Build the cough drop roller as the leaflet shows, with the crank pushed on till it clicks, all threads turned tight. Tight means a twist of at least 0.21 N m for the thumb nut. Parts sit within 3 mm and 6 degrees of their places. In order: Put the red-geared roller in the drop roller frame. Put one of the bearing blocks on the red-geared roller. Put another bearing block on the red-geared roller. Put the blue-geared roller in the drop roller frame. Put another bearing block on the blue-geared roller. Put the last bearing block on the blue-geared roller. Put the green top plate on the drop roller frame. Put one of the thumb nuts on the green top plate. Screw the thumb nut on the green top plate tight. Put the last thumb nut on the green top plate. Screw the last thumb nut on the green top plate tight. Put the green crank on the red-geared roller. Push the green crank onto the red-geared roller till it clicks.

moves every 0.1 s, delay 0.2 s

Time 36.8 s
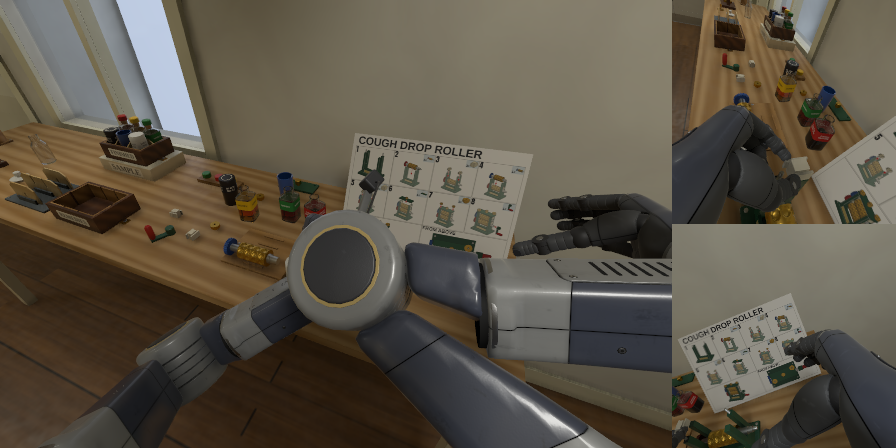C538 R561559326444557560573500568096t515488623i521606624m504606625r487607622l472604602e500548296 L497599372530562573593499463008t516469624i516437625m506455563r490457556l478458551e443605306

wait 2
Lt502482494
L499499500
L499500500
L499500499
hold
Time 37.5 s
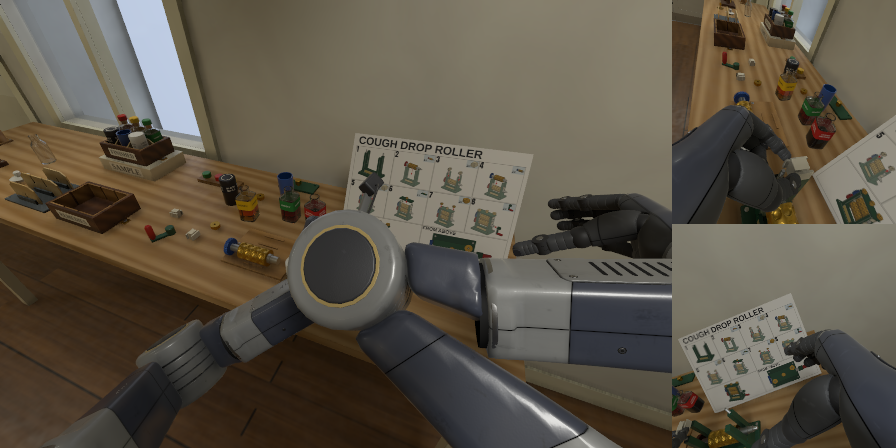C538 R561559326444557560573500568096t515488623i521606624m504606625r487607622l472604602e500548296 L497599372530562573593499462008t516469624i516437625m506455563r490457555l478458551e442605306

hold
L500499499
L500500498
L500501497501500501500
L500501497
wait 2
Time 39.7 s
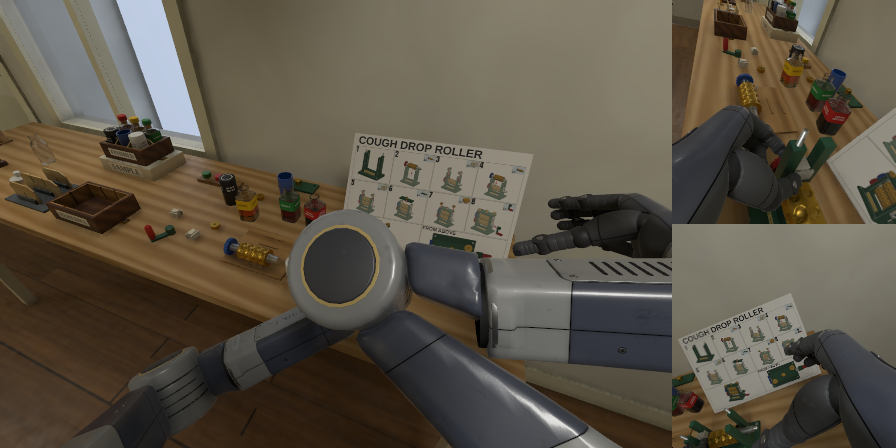C538 R561559326444557560573500568096t515488623i521606624m504606625r487607622l472604602e500548296 L497618372528561574593502462008t516469624i516438625m506455563r490457555l478458551e439613300

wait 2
Lt500491497i501510497
R499499499 Lt499500500i499500500
Lt500501500i500498500
Lt500502500i500497500
L500500499t500503500i500496500
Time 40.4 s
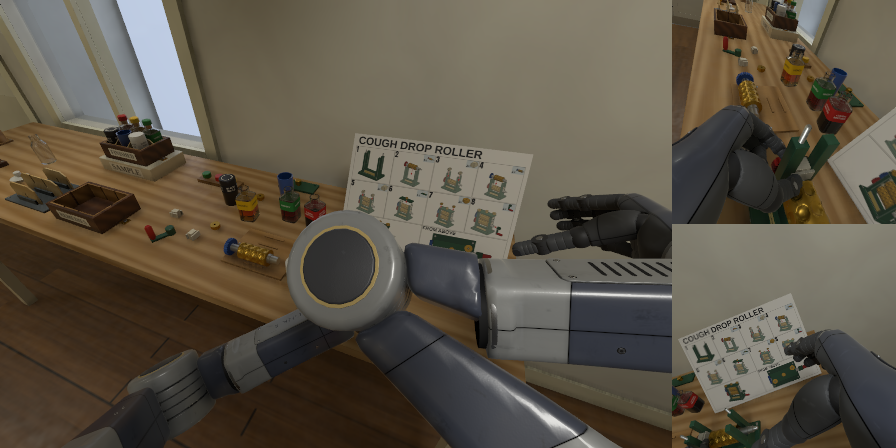C538 R560559326444557560573500568096t515488623i521606624m504606625r487607622l472604602e500548296 L497619372528561574593502462011t517471624i515436626m506455563r490457555l478458551e439613299

Lt499504500i500495500m500500502r500501502l500501501
Lt499504500m500501506r500502506l501503503
Lt499502500r500501504l500501504
R507500501500501500500 L499493494t499501500m500500506r500503504l500501503
R519502506500504500500e509491505 L495484486m500500503r500501505l501500505
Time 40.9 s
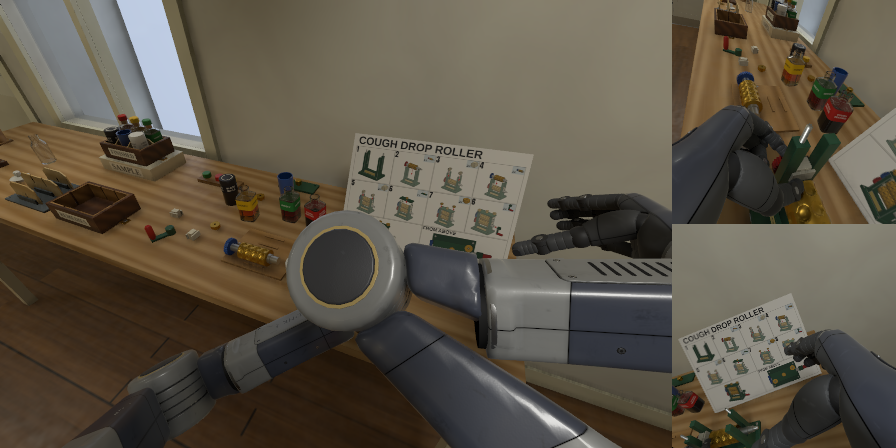C538 R561559326444557560573500568096t515488623i521606624m504606625r487607622l472604602e500548296 L497619372528562574593502462018t516476624i515430626m506456568r490459560l478460554e439613299

R531504511500506500500e516489510 L488477482m500500502
R540504515500508500500e522488513 L480475482m500500502r500499503l501500504
R545504517500509500500e525490515 L470483491r500500502l500500502
R545504518501510500500e526497515 L459497507m500500502
R545505518500510500500e526504516 L453506517
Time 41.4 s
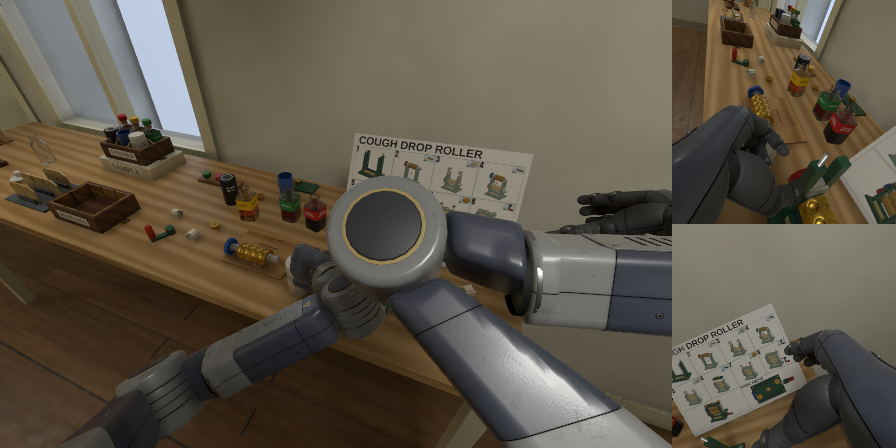C538 R581561335452557567581501558096t515488623i521606624m504606625r487607622l472604602e511542302 L485609366529562574593502462018t516476624i516430626m507456572r490460566l479461559e432614298

R545505518500510499500e528511516 L451509520499501500500m500500502
R546505518500510499500e528513515 L452508520
R546505517501510500500 L452508519m500501501
R545505517501510500500 L452508518e477503480
R543505516500509500500 L452508519e478500483
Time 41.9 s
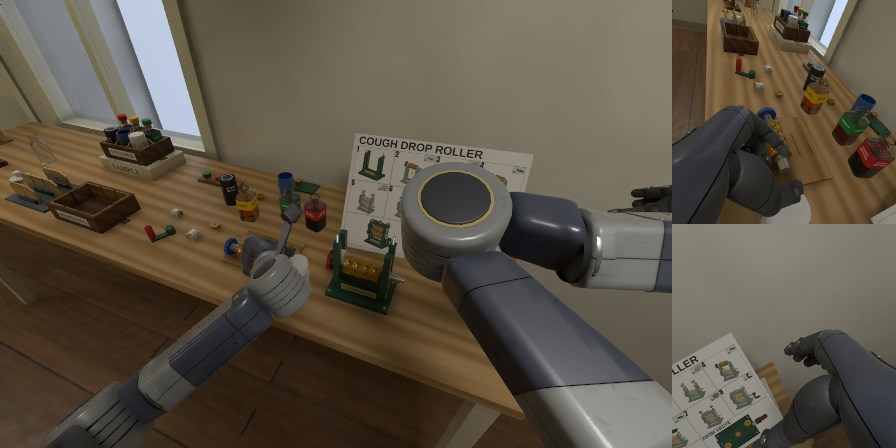C538 R607565345465557574590500543096t515488623i521606624m504606625r487607622l472604602e527546311 L458614377529562573592502461018t516476624i516430626m507456574r490460566l479461559e416618286

R536504514500508500500 L452509519500500499500e481499485
R527503511500507500500 L452509519e483498487
R517501506 L452509519e485497490
L452510519500500500500e486495492
L452511519e487494495
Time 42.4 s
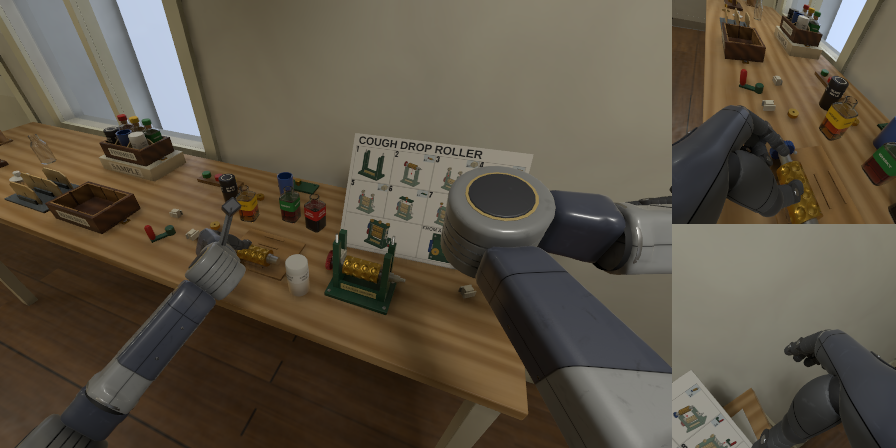C538 R622566352472557577594501533096t515488623i521606624m504606625r487607622l472604602e537548313 L435618387530562572592501461018t516476624i516430626m507457574r490460566l479461559e405617278

L452512519500501500500e488492497
L453513518e489491500
L454513518e490489503
L455513518499500500500e491487507
L456512518e492486510
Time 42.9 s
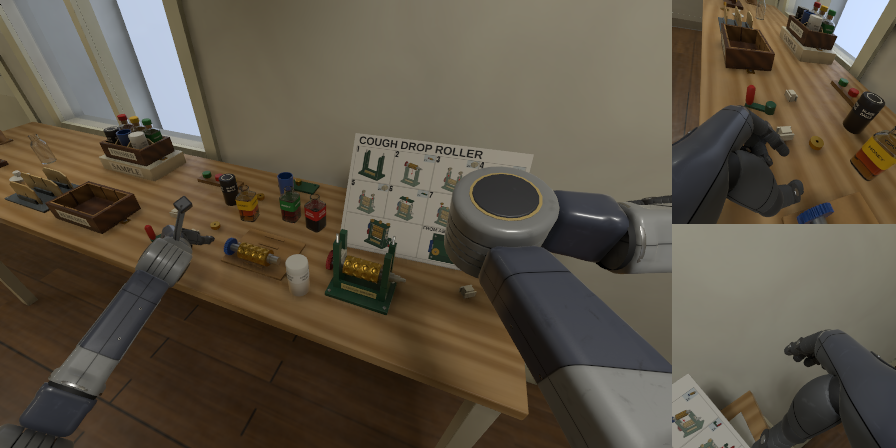C538 R622566352473557577594500533096t515488623i521606624m504606625r487607622l472604602e537549314 L408626398531562572592501460018t516476624i516430626m507457574r490460566l479461559e399613276

L463510515e494487510
L473507511e496489509
L484503506
L495501502
hold
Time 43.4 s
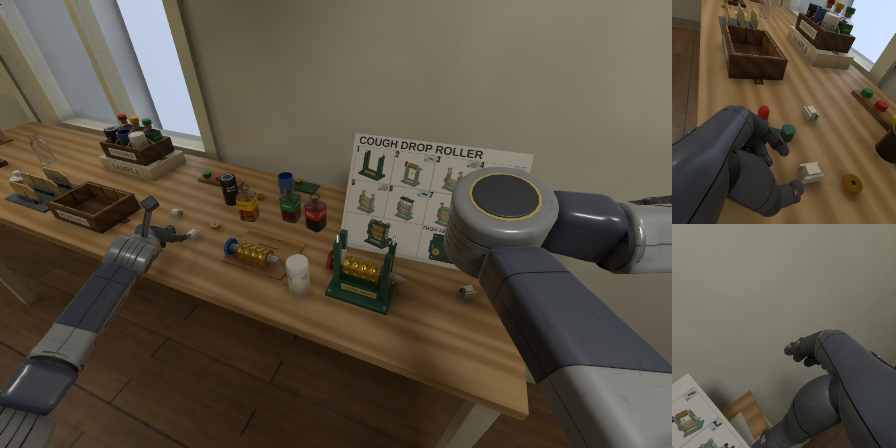C538 R622566352473557577594500533096t515488623i521606624m504606625r487607622l472604602e537548313 L390631406531563571592500460018t516476624i516430626m507457574r490460566l479461559e395607280

L501499499
hold
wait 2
L502500499
hold
hold
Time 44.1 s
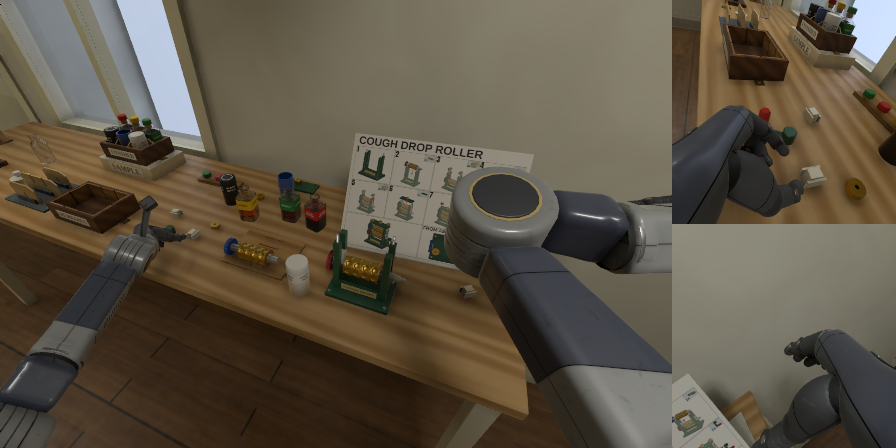C538 R622566352473557577594500533096t515488623i521606624m504606625r487607622l472604602e537548313 L390632406531563571592500460018t516476624i516430626m507457574r490460566l479461559e396607280

hold
Re502512502
R501499499e506532505
Re511546506
R501500500501500500500e513550503
Re517549499
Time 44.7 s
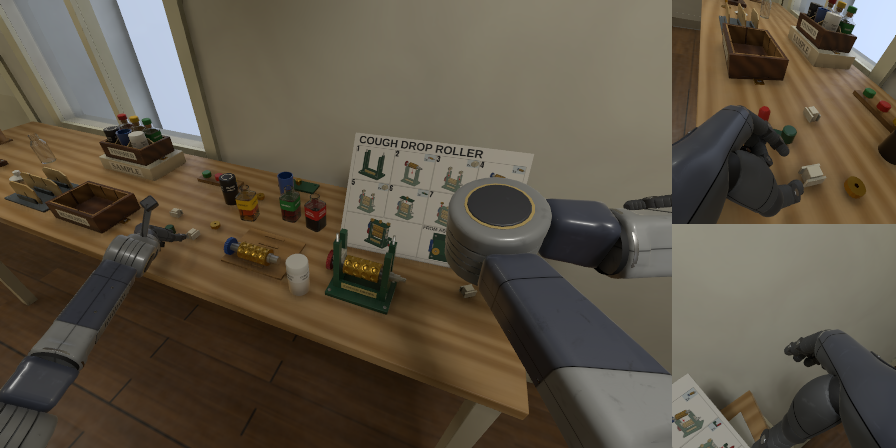C538 R623566352473557577594500533096t515488623i521606624m504606625r487607622l472604602e540560315 L390631406531563571592500460018t516476624i516430626m507457574r490460566l479461559e396606280

Re521548495
R500499498500500500500e522543492
Re522539490
Re525537487
Re528534484
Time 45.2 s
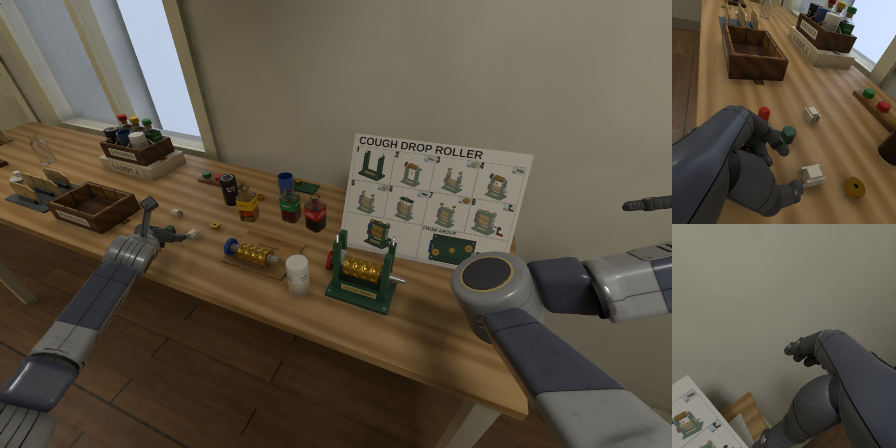C538 R622566352474557578595500532096t515488623i521606624m504606625r487607622l472604602e551585312 L390632406531563571592500460018t516476624i516430626m507457574r490460566l479461559e396607280

Re528531482
Re528527481
Re528524480
Re529521478
Re529518477
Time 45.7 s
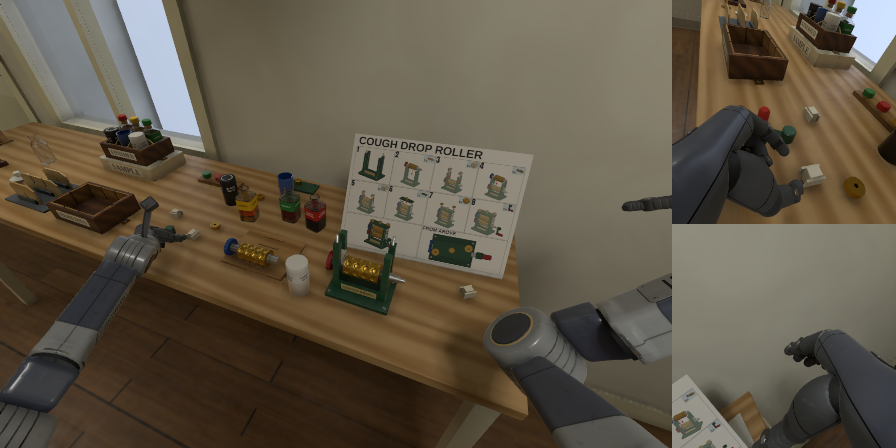C538 R622566352474557577595500532096t515488623i521606624m504606625r487607622l472604602e567601302 L390632406531563571592500460018t516476624i516430626m507457574r490460566l479461559e396607280

Re528515476
Re528512475
Re528509474
Re527507474
Re525504476
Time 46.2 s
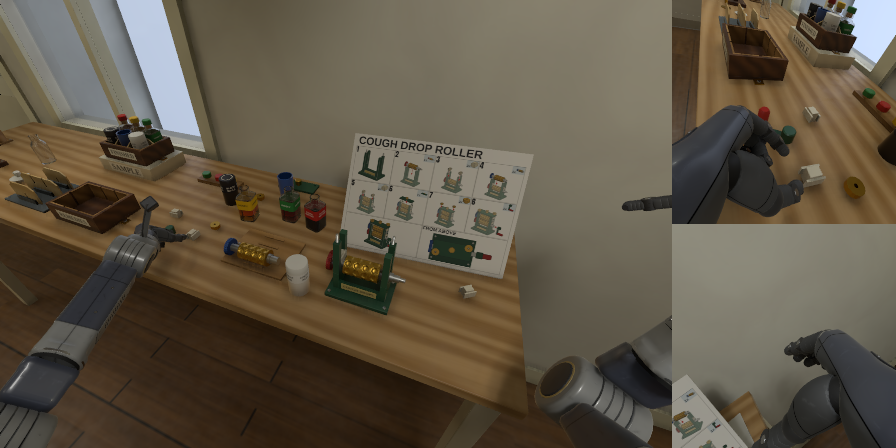C538 R622566352474557578595500532096t515488623i521606624m504606625r487607622l472604602e583609288 L390632406531563571592500460018t516476624i516430626m507457574r490460566l479461559e396607280

hold
R500500499
Re501500498
hold
L500499498
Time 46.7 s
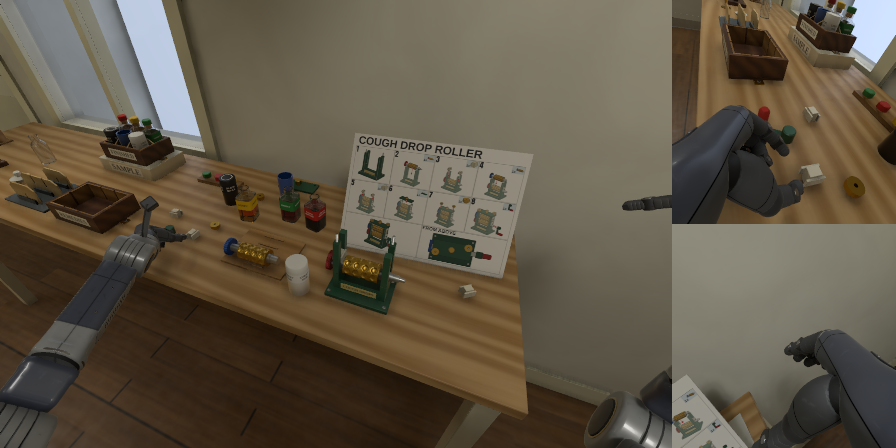C538 R622566352473557578595500533096t515488623i521606624m504606625r487607622l472604602e590610282 L390631406531563571592500460018t516476624i516430626m507457574r490460566l479461559e396607280

L501502500t499503500i499497500
L504508507
L506513512
L506512513
L505510511
